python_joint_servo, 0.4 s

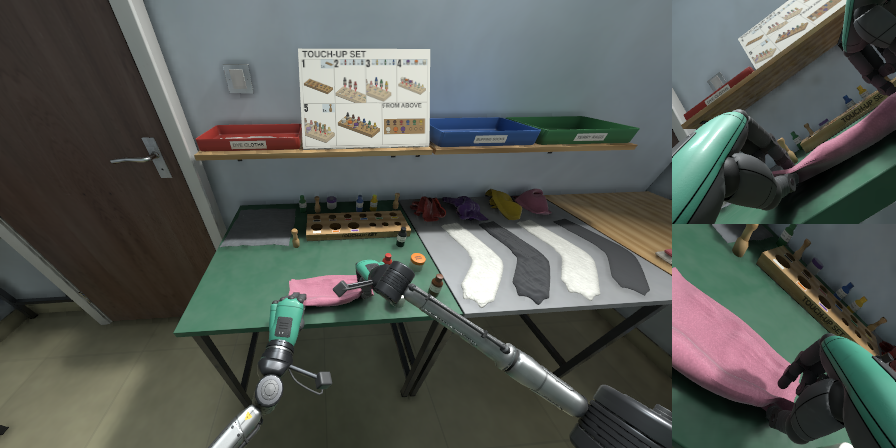R joints 41 31 -52 100 15 -64 45, 557 -74 773, 12 2 -99, 98 19 12, 11, tips 15 29 124, 15 65 125, 6 44 74, -10 41 66, -22 39 59. L joints 0 20 -33 101 -95 -31 109, 519 91 771, 82 -8 -57, -57 5 -82, 0, tips 16 -39 124, 18 -53 125, 6 -45 63, -10 -43 56, -22 -42 51. Torso joints 230. Base. Head 0 28. Camera 154 0 1296, 81 0 -59, 0 -100 0
right.servo_j([0.713, 0.535, -0.913, 1.750, 0.255, -1.110, 0.777])
right.gripper.move(0.011)
right.move_thumb(0.015, 0.029, 0.124)
right.move_index(0.015, 0.065, 0.125)
right.move_middle(0.006, 0.044, 0.074)
right.move_ring(-0.010, 0.041, 0.066)
right.move_little(-0.022, 0.039, 0.059)
left.servo_j([-0.002, 0.353, -0.579, 1.760, -1.655, -0.540, 1.895])
left.gripper.move(0.000)
left.move_thumb(0.016, -0.039, 0.124)
left.move_index(0.018, -0.053, 0.125)
left.move_middle(0.006, -0.045, 0.063)
left.move_ring(-0.010, -0.043, 0.056)
left.move_little(-0.022, -0.042, 0.051)
torso.move(0.230)
base.move(0.000, 0.000, 0.000)
head.move(0.002, 0.490)

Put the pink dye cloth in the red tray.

right.servo_j([0.746, 0.530, -0.896, 1.760, 0.305, -1.161, 0.751])
right.gripper.move(0.007)
right.move_thumb(0.015, 0.032, 0.124)
right.move_index(0.015, 0.063, 0.125)
right.move_little(-0.021, 0.039, 0.059)
left.move_thumb(0.017, -0.054, 0.118)
left.move_index(0.019, -0.038, 0.119)
left.move_ring(-0.011, -0.043, 0.056)
left.move_little(-0.021, -0.041, 0.051)
